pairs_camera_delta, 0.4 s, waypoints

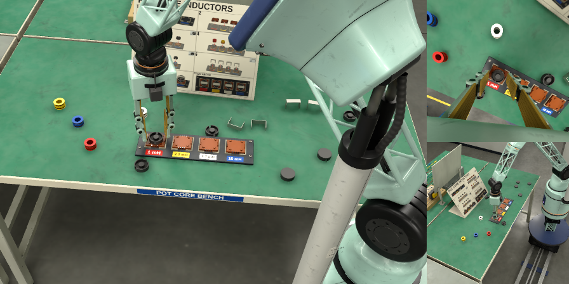R -171 -33 1406, -4 68 73, 96 -17 21, 56. Base. Camera 1065, 5 -68 -73

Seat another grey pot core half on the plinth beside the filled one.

position x=-16 y=+22 z=-49 rotation rx=-1.0 ry=+15.4 rz=+16.6 | base forward=+0 left=+0 turn_left=+0.0
